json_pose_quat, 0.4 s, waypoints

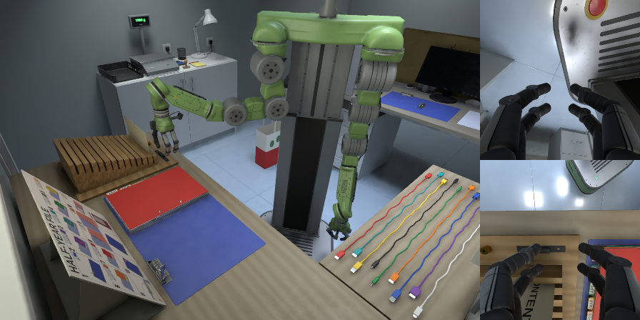R 262 -575 933, -1 -1 -100, 57 82 -2, 58, tips 19 -37 147, 18 37 147, -18 37 147, -18 -37 147. L 42 225 405, -33 11 -94, -26 -97 -2, 29, tips 18 23 146, 18 -22 147, -18 -22 147, -18 22 147. Base. Camera 1223 -14 1576, -81 -20 -55, -25 97 1
{"right": {"position": [0.262, -0.575, 0.933], "rotation": [0.004, -0.297, -0.955, 0.007], "gripper": 0.058, "thumb": [0.019, -0.037, 0.147], "index": [0.018, 0.037, 0.147], "middle": [-0.018, 0.037, 0.147], "ring": [-0.018, -0.037, 0.147]}, "left": {"position": [0.042, 0.225, 0.405], "rotation": [0.032, -0.976, 0.125, 0.175], "gripper": 0.029, "thumb": [0.018, 0.023, 0.146], "index": [0.018, -0.022, 0.147], "middle": [-0.018, -0.022, 0.147], "ring": [-0.018, 0.022, 0.147]}, "base": [0.000, 0.000, 0.000]}

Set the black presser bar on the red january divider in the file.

{"right": {"position": [0.219, -0.602, 0.934], "rotation": [0.001, -0.306, -0.952, 0.000]}, "left": {"thumb": [0.018, 0.023, 0.147], "index": [0.018, -0.023, 0.147], "middle": [-0.018, -0.023, 0.147], "ring": [-0.018, 0.023, 0.147]}}
